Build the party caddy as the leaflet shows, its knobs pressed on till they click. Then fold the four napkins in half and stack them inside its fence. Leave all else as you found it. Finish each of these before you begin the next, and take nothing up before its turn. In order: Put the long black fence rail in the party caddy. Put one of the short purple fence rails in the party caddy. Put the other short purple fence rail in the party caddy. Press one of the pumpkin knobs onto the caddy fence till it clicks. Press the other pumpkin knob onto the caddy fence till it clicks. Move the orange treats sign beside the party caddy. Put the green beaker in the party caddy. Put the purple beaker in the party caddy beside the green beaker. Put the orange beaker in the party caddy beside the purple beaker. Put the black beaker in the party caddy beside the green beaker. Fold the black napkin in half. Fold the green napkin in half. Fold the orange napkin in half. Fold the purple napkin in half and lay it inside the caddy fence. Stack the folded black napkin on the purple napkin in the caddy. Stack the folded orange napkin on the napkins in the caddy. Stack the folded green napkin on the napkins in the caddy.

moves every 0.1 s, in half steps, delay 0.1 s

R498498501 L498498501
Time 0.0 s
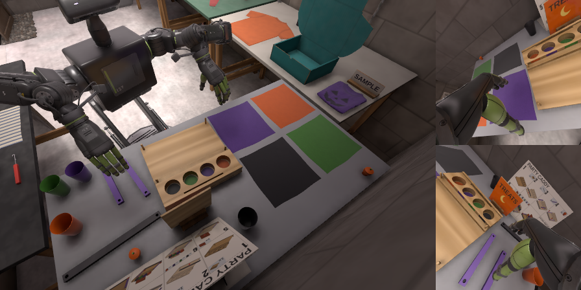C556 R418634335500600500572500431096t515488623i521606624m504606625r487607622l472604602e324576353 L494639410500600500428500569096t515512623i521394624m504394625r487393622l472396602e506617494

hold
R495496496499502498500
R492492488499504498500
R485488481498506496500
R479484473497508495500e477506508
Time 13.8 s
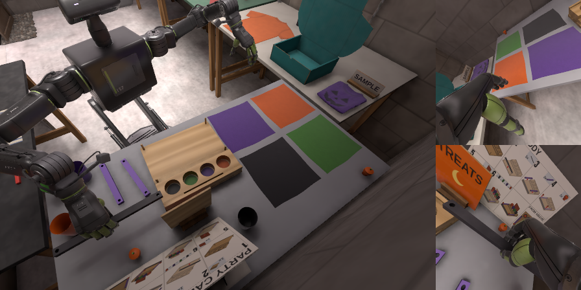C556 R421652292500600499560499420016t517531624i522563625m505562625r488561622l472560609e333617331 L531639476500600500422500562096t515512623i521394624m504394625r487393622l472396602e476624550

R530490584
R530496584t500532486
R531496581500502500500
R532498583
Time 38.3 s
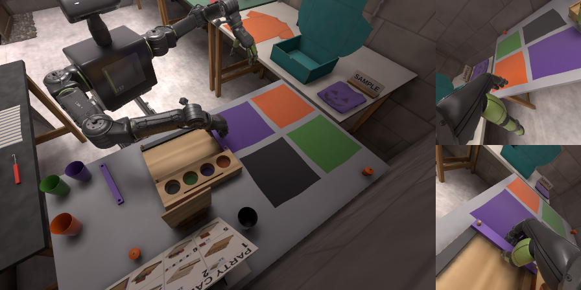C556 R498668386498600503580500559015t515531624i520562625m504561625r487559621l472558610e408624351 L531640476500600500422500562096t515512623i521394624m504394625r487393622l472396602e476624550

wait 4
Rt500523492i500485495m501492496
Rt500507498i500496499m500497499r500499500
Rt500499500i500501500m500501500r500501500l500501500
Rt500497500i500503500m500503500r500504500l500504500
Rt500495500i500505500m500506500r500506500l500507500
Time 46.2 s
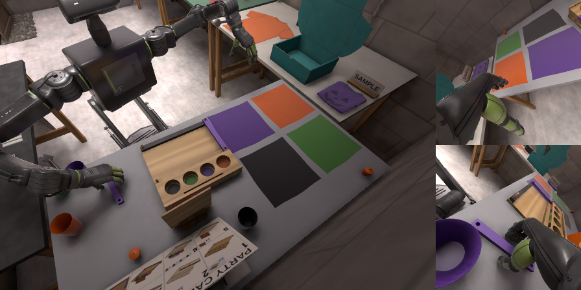C556 R398675331500600500574500568046t515516624i521577625m504578625r487578621l472580610e313628338 L531639476500600500422500562096t515512623i521394624m504394625r487393622l472396602e476624550

hold
R500502500
R500502500
R500504500
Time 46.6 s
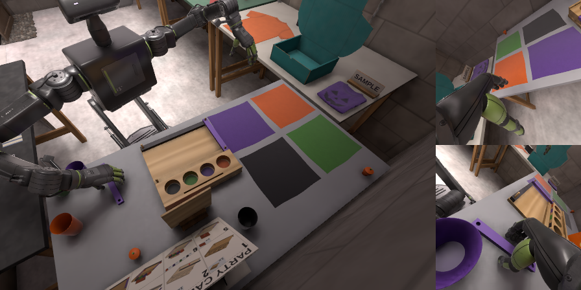C556 R398675331500600500574500568046t515516624i521577625m504578625r487578621l472580610e313629338 L531639476500600500422500562096t515512623i521394624m504394625r487393622l472396602e476624550

hold
R499500498
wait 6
Rt500506500i500495500m500496500r500496500l500497500
hold
Ri500495500m500496500r500495500
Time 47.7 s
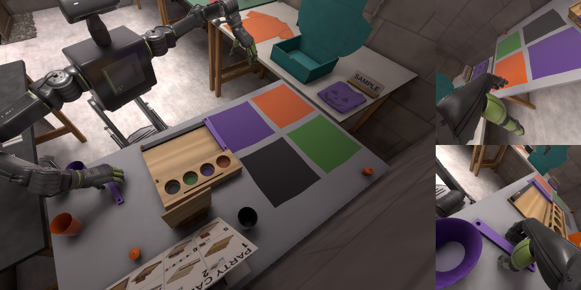C556 R398675331500600500574500568042t515519624i521576626m504576625r487576621l472578610e313629338 L531639476500600500422500562096t515512623i521394624m504394625r487393622l472396602e476624550

Rt500504500i500495500m500496500r500496500l500497500
Rt500504500i500494500m500496500r500496500l500497500
Rm500496500r500496500l500497500
Rt500504500i500494499m500496500r500496500l500496500
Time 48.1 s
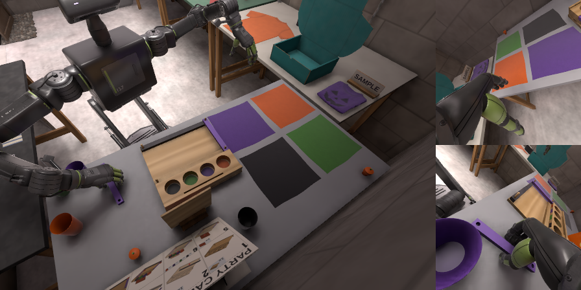C556 R398675331500600500574500568032t515524624i521572626m504571625r487570621l472575610e313629338 L531639476500600500422500562096t515512623i521394624m504394625r487393622l472396602e476624550

Rt500504500i500493499m500496500r500496500l501496500
Ri500494500m500496500r500496500l501496500
Rt500504500m500496500r500496500l500495500
Rt500504500i500496500m500496500r500496500l500495500
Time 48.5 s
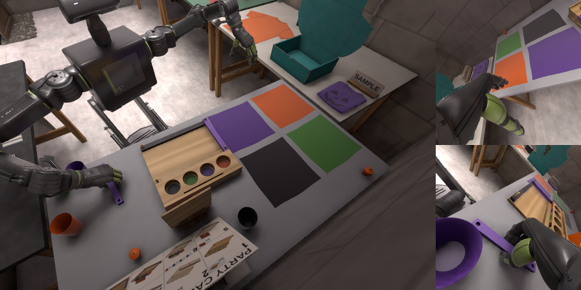C556 R398675331500600500574500568022t515528624i521565626m504566625r487565621l473570610e313629338 L531639476500600500422500562096t515512623i521394624m504394625r487393622l472396602e476624550

Rt500504500i500494500m500496500r500496500l500494499
Rt500499500i500498500m500496501r500496500l500494499
Rt500507498i500495498m500499499r500496500l500495500
Rt502521493i499489496m501497498
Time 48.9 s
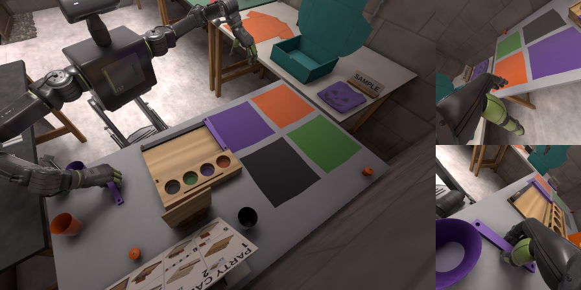C556 R398675331500600500574500568020t515528625i521564626m504562626r487561621l472563609e313629338 L531639476500600500422500562096t515512623i521394624m504394625r487393622l472396602e476624550

Rt503533487i499484494m501494497r501497499
Rt504535484i499482493m501492496r501495498
Rt503534485i499481493l500499500
Rt503533485m500491497
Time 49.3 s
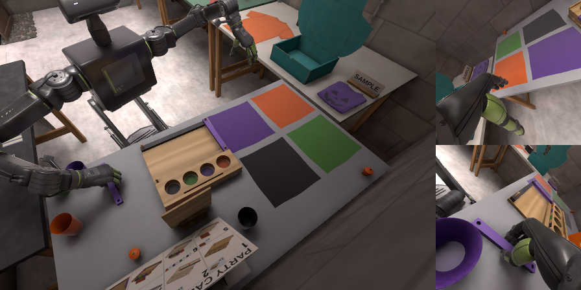C556 R398675331500600500574500568016t516532624i521563625m504562625r488560621l472561609e313629338 L531639476500600500422500562096t515512623i521394624m504394625r487393622l472396602e476624550

Ri499480493
hold
R502498499
R502496499
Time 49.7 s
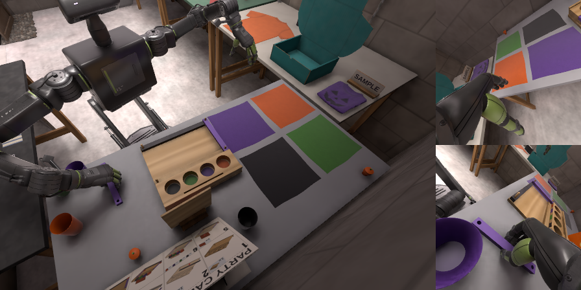C556 R398675331500600500574500568016t516532624i521564626m504562625r488560621l472560609e313629338 L530639476500600500422500562096t515512623i521394624m504394625r487393622l472396602e476624550

R502490499
R501478502
R503466501
R505458502
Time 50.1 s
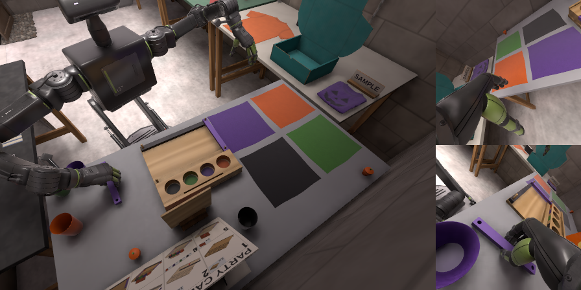C556 R398672331500600500574500568016t517532624i521564626m504562625r488560621l472560609e314628338 L531639476500600500422500562096t515512623i521394624m504394625r487393622l472396602e476624550

R512452505
R522448511
R533446516t501532486i499479492m501491496
R548454523502502499500
